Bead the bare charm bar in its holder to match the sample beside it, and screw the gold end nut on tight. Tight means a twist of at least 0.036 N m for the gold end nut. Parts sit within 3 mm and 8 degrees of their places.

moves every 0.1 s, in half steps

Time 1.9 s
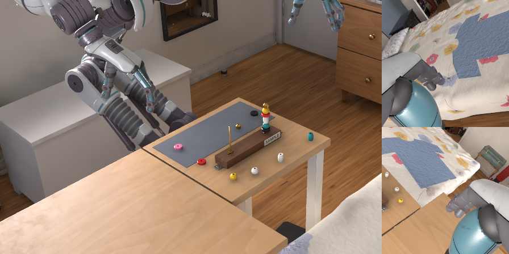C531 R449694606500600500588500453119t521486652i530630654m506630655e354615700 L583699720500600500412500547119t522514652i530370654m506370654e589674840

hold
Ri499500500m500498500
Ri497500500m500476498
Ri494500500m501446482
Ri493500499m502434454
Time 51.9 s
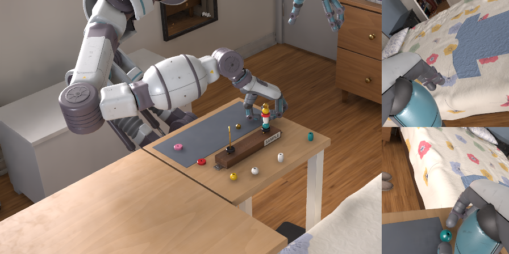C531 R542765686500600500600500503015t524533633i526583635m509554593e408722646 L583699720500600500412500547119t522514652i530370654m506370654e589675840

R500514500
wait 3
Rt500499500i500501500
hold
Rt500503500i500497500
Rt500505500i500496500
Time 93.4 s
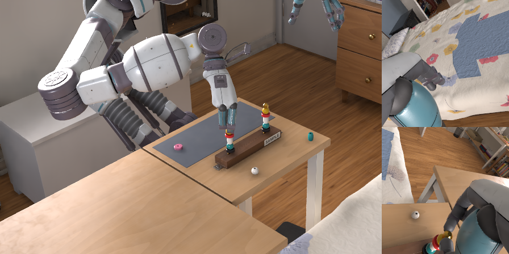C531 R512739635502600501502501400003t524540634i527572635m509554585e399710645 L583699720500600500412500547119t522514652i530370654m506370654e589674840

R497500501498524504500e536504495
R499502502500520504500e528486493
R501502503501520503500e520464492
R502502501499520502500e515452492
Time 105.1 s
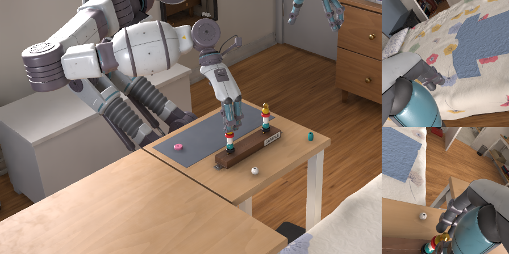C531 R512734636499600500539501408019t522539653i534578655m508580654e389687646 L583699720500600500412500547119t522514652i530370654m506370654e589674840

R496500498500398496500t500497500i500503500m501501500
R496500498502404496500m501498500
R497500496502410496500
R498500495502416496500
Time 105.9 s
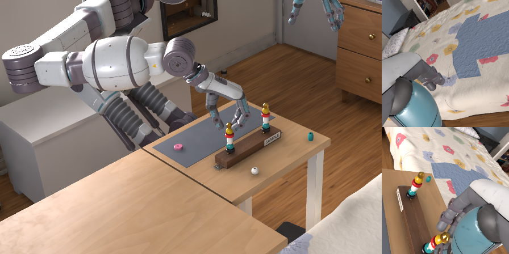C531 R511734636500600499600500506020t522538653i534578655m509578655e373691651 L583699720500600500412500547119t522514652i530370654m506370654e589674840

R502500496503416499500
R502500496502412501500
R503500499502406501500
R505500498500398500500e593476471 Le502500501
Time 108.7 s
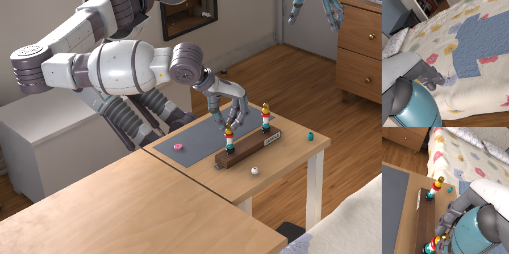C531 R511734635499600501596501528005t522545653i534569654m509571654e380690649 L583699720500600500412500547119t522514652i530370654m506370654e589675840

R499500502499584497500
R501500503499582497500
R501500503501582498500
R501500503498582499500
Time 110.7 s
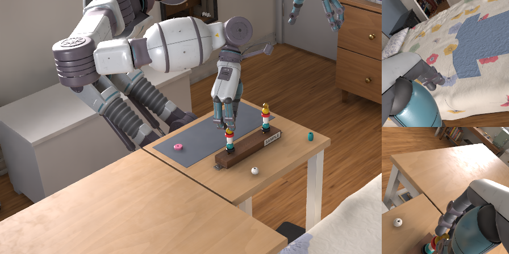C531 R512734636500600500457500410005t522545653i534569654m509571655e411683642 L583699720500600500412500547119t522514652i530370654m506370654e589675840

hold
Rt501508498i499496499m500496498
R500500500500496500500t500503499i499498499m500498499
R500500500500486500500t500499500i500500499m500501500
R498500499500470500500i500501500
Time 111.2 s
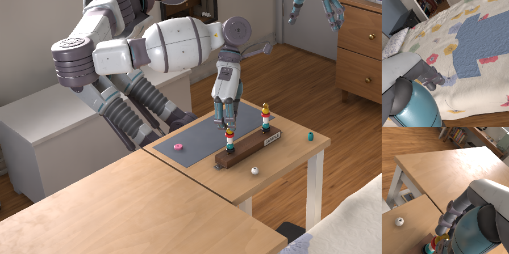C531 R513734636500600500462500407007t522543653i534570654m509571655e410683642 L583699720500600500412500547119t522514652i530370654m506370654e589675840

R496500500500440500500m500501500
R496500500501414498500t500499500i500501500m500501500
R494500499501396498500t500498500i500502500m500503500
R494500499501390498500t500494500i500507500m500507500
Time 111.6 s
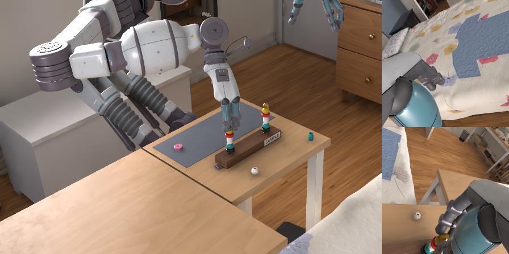C531 R512734636499600500521501402011t522542653i534572654m509574655e395687645 L583699720500600500412500547119t522514652i530370654m506370654e589675840

R496500498499392497500i499507500
R496500498500398496500t500497500m500503500
R496500498502404496500i500501500
R497498496502412496500
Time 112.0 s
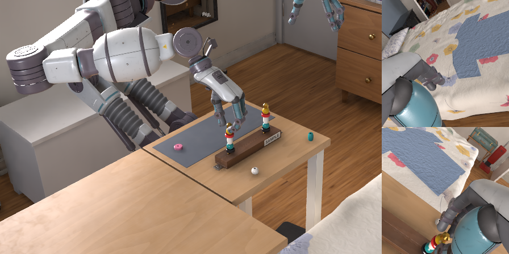C531 R511734636499600500579501439020t522537653i534578654m509578655e377691650 L583699720500600500412500547119t522514652i530370654m506370654e589675840

R500498496502416496500
R500500496502418496500
R499500497502418496500
R499500497503418499500
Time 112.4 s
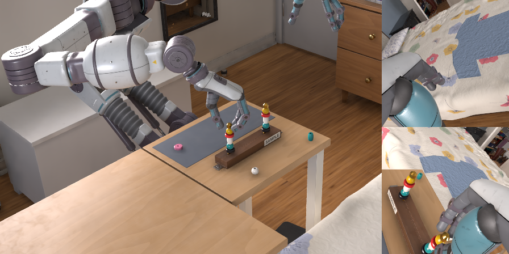C531 R511734636500600499600500491020t522537653i534578654m509578655e373691652 L583699720500600500412500547119t522514652i530370654m506370654e589675840

R502500496503418499500
R502500496503418499500e543488483 Le502500501
R502500496503412499500
R504498497500406500500e576480474 Le502500501
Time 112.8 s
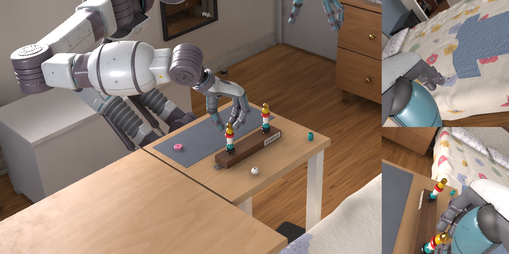C531 R511734635501600500587499549020t522538653i534578654m509578655e380690649 L583699720500600500412500547119t522514652i530370654m506370654e589674840

R503502499500398500500
R505498498499392502500e607480471
R504500500501388503500
R507498499501386503500e623478479
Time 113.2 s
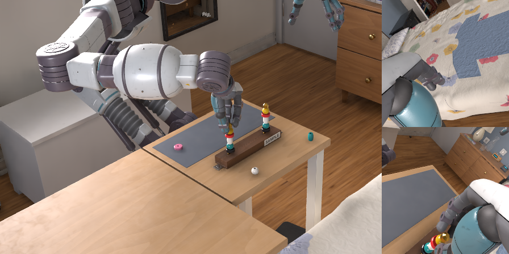C531 R512734635502600500531500595020t522538653i534578654m509578655e399686644 L583699720500600500412500547119t522514652i530370654m506370654e589675840

R504500500500388504500
R504498500498392504500
R504496502498404504500t500502500i500498500m500497500e588488497
R503498504498430504500t500505500i500496500m500495500
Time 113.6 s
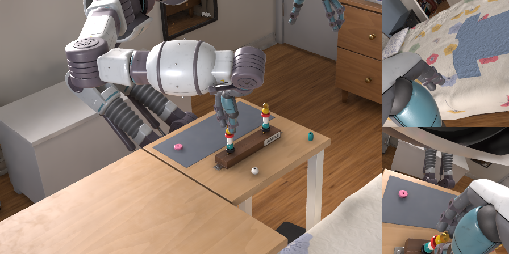C531 R512734635502600501462500593018t522538653i534577654m509577655e419684642 L583699720500600500412500547119t522514652i530370654m506370654e590675840

R501498503498456504500i500495500m500495500
Rt500504500i500495500m500495500
Rt500504500i500495500m500495500
Ri500495500m500494500
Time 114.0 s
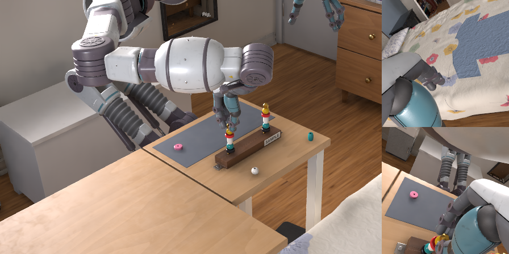C531 R512734635501600500451500587008t522543653i534571655m509571655e424683642 L583699720500600500412500547119t522514652i530370654m506370654e590675840

R500500500500506500500t499499500i499495500m500500499
R500500500500518500500t500503499i499499499m500498498
R498500499500538500500t500508498i499499499m500497498
R498502499500568500500t501509498e449502500
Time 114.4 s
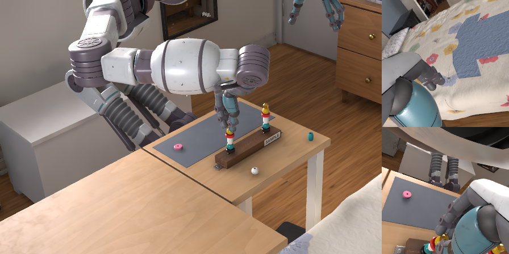C531 R512734635500600500467501594007t521543653i534570655m509571654e422684642 L583699720500600500412500547119t522514652i530370654m506370654e590675840

R496500498502592501500
R495500497503606499500t501507498i499497499m499496499
R494502499501612498500t501508498i499496499m499495498
R496500500501614498500
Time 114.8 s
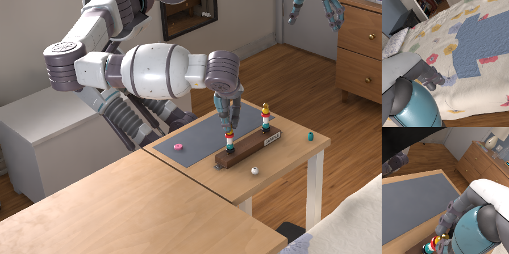C531 R512734635499600499539501592005t522544653i534570655m509570655e405686643 L583699720500600500412500547119t522514652i530370654m506370654e589675840

R496500500502612496500i499496498
R496500503502608496500t501508497
R496500503500604496500
R498500504500596496500
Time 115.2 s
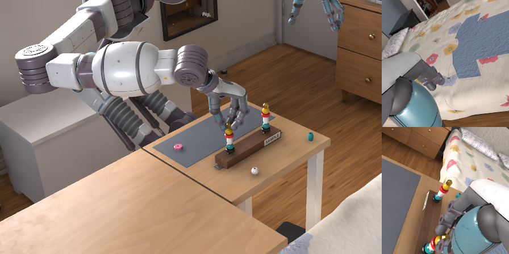C531 R511734635499600500591501542005t522544653i533570654m509570654e384689648 L583699720500600500412500547119t522514652i530370654m506370654e589675840

R498500504500588496500
R498500504499584497500
R499500502499582497500
R501500503499580497500
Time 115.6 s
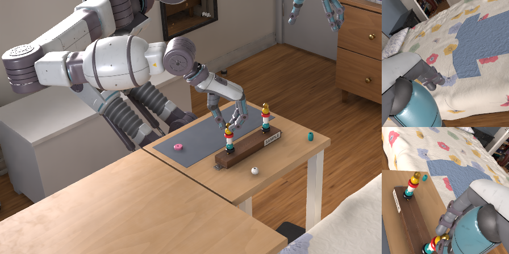C531 R511734635500600501599500485005t522544653i533570654m509570654e373691651 L583699720500600500412500547119t522514652i530370654m506370654e589675840

R501500503500582500500
R503500504500582500500
R503500504498584499500
R503500504497588501500
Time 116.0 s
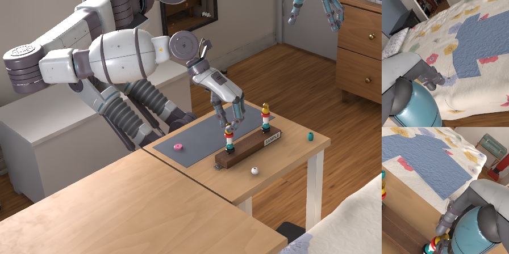C531 R511734636501600501575500434005t522544653i533570654m509570654e374690651 L583699720500600500412500547119t522514652i530370654m506370654e589675840

R504500502499596502500
R504500502499602502500
R504500500499608502500
R504500502498610504500e619454473 Le502500501
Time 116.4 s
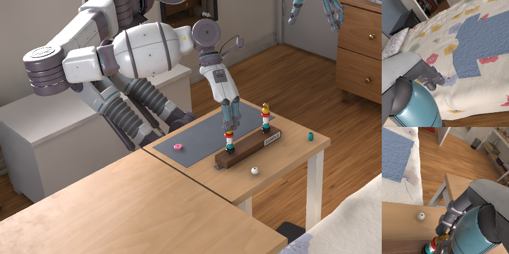C531 R512735636502600502514501401005t522544653i533570654m509570654e390690646 L583699720500600500412500547119t522514652i530370654m506370654e589675840

R506500501498606504500
R503498499497598505500
R503498499497574505500t500508498
R500500500498536504500e543490494
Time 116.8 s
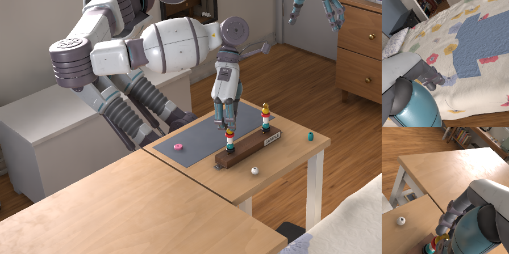C531 R513734636501600500460501409005t522544653i533570654m509570654e409684642 L583699720500600500412500547119t522514652i530370654m506370654e589675840

R498498499499516502500
hold
Rt500505499i500497500m500497499
hold
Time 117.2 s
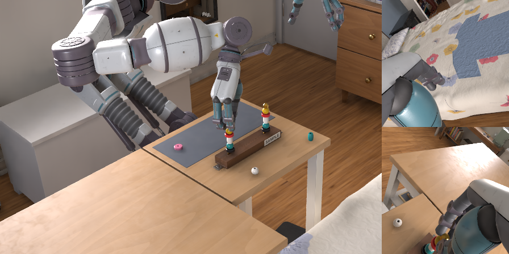C531 R512734636501600500456501410006t521544653i534570655m509570655e411683642 L583699720500600500412500547119t522514652i530370654m506370654e589675840

Rt500504499i500498499m500498499
R500500500500498500500t500501499i499500499m500499499
R500500500500496500500t500500499m500500499
R499500502500484500500i500501500m500501500
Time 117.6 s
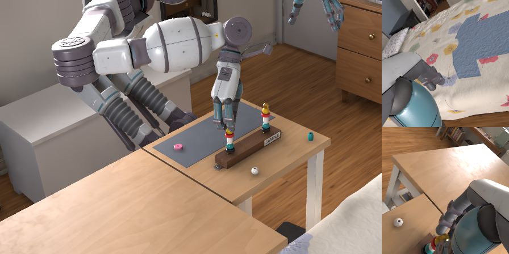C531 R512734636501600500458500409008t521543653i533571654m509571654e411683642 L583699720500600500412500547119t522514652i530370654m506370654e589675840

R499500502500466500500t500499500i500501500m500501500
R497500501500438500500i500501500m500501500
R496500500500412500500t500496500i500504500m500504500
R494500499501396498500t500495500i500506500m500507500
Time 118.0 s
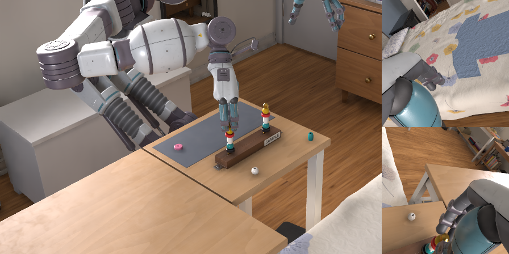C531 R512735636499600500504500400013t521540653i534574654m509574654e400685644 L583699720500600500412500547119t522514652i530370654m506370654e589675840

R494500499499390497500
R496500498499392497500t500499500m500503500
R496500498502398496500
R499498497502406496500
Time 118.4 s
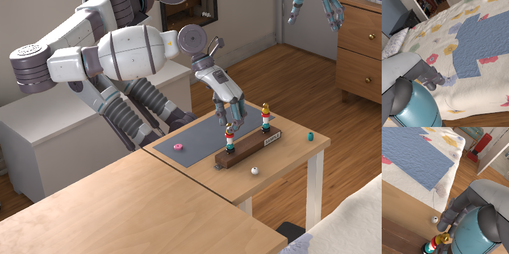C531 R511734636499600500570501428020t521538653i534578654m509578654e380689649 L583699720500600500412500547119t522514652i530370654m506370654e589675840

R497500496502412496500t500500501
R497500496502416496500
R497500496502418496500
R500500496502418496500
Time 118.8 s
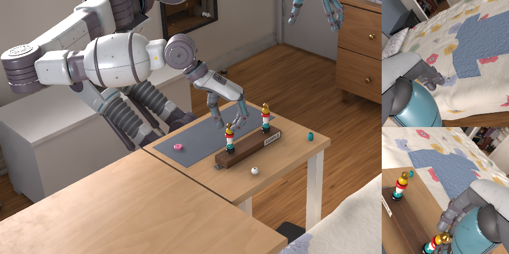C531 R511734636500600499598500479020t521538654i534578654m509578654e373691652 L583699720500600500412500547119t522514652i530370654m506370654e589675840

R502500496501418498500
R502500496503418499500
R501500498503416499500
R502500496502412501500
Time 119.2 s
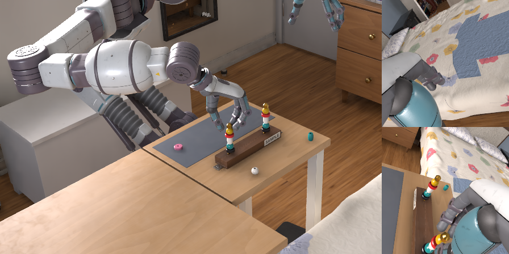C531 R511734635501600499593499536020t521538654i534578654m509578654e378690650 L583699720500600500412500547119t522514652i530370654m506370654e589675840

R504500497502404501500
R505500498502398501500e596474470 Le502500501
R505500498502392501500
R503496499499382502500e623468474
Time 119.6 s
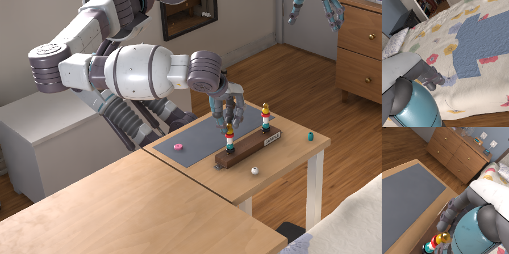C531 R511735635502600500548499588020t521538654i534578654m509578654e394688645 L583699720500600500412500547119t522514652i530370654m506370654e589675840

R506498501499380502500
R506500501498388504500e620480486
R506500501498392504500
R504498502498406504500t500504500i500498500m500497500
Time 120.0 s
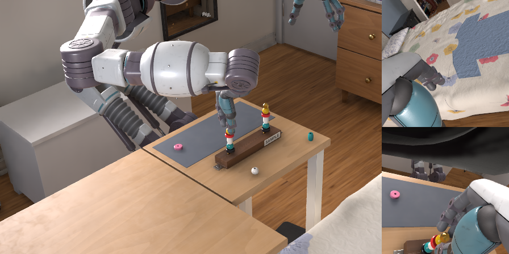C531 R512735634502600500474500596020t521538654i534578654m509578654e416684642 L583699720500600500412500547119t522514652i530370654m506370654e590675840

R502498501500432504500t500506500i500496500m500495500
R500498500500460504500t500506500e535490501
R500500500498482504500t500506500i500496500m500495500
Rt500505500i500496500m500495500
